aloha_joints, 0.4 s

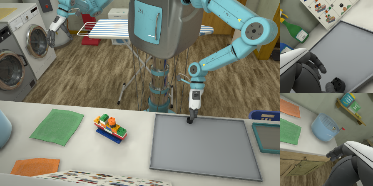R joints 30 45 -18 116 38 -89 30, 476 -308 282, 0 0 -100, 100 0 0, 96, tips 15 -12 123, 21 106 124, 4 106 125. L joints 54 79 -122 123 -6 -67 136, 237 420 57, 0 0 -100, -76 -65 0, 15, tips 17 -26 106, 18 -68 107, 6 -43 74. Torso joints 509. Base. Camera 823 729 794, -48 -56 -68, -73 68 -5
[0.941, 1.371, -2.135, 2.152, -0.111, -1.173, 2.377, 0.15, 0.017, -0.026, 0.106, 0.018, -0.068, 0.107, 0.006, -0.043, 0.074, 0.516, 0.787, -0.313, 2.021, 0.669, -1.551, 0.527, 1.00, 0.015, -0.012, 0.123, 0.021, 0.106, 0.124, 0.004, 0.106, 0.125, 0.509, 0.000, 0.000, 0.000]

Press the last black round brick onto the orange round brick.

[0.934, 1.376, -2.137, 2.151, -0.118, -1.173, 2.390, 0.15, 0.018, -0.026, 0.106, 0.018, -0.068, 0.108, 0.006, -0.043, 0.074, 0.516, 0.787, -0.313, 2.021, 0.669, -1.551, 0.528, 1.00, 0.015, -0.012, 0.123, 0.021, 0.106, 0.124, 0.004, 0.106, 0.125, 0.509, 0.000, 0.000, 0.000]
